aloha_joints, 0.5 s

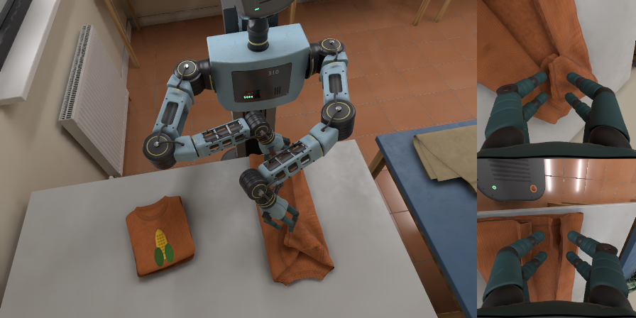R joints 80 30 -93 134 72 -68 16, 272 41 855, 0 40 -92, 0 92 40, 32, tips 19 -24 132, 19 24 131, -19 23 131, -19 -24 132. L joints 91 -6 -100 63 72 -99 -54, 535 -1 867, 26 41 -88, 47 74 48, 28, tips 18 23 131, 19 -22 131, -19 -22 131, -19 22 131. Torso joints 618. Base. Camera 829 -141 1753, -53 2 -84, 14 99 -6
[1.581, -0.108, -1.745, 1.094, 1.255, -1.721, -0.940, 0.25, 0.018, 0.023, 0.131, 0.019, -0.022, 0.131, -0.019, -0.022, 0.131, -0.019, 0.022, 0.131, 1.394, 0.517, -1.619, 2.335, 1.262, -1.185, 0.273, 0.29, 0.019, -0.024, 0.132, 0.019, 0.024, 0.131, -0.019, 0.023, 0.131, -0.019, -0.024, 0.132, 0.618, 0.000, 0.000, 0.000]

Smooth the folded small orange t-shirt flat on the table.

[1.622, 0.081, -1.662, 1.270, 1.315, -1.675, -1.103, 0.36, 0.018, 0.028, 0.131, 0.019, -0.028, 0.131, -0.019, -0.028, 0.131, -0.019, 0.028, 0.131, 1.472, 0.424, -1.600, 2.254, 1.388, -1.335, 0.271, 0.64, 0.019, -0.044, 0.131, 0.019, 0.044, 0.131, -0.019, 0.045, 0.131, -0.019, -0.044, 0.131, 0.618, 0.000, 0.000, 0.000]
